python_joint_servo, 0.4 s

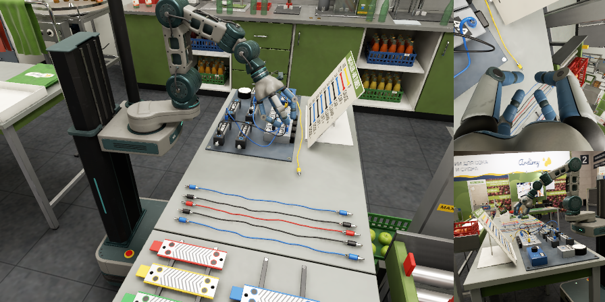R joints -19 24 -11 132 16 21 59, 606 -72 1030, 56 -32 -77, 11 -89 44, 36, tips 0 -28 157, 27 0 158, 0 27 157, -27 0 157. Torso joints 567. Base. Camera 572 -1043 1584, -14 80 -59, 99 17 -1
arm.servo_j([-0.333, 0.426, -0.195, 2.297, 0.285, 0.373, 1.028])
arm.gripper.move(0.036)
arm.move_thumb(0.000, -0.028, 0.157)
arm.move_index(0.027, 0.000, 0.158)
arm.move_middle(0.000, 0.027, 0.157)
arm.move_ring(-0.027, 0.000, 0.157)
torso.move(0.567)
base.move(0.000, 0.000, 0.000)

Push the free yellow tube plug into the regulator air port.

arm.servo_j([-0.559, 0.432, 0.228, 2.126, 0.815, 0.238, 1.514])
arm.gripper.move(0.035)
arm.move_thumb(0.000, -0.027, 0.157)
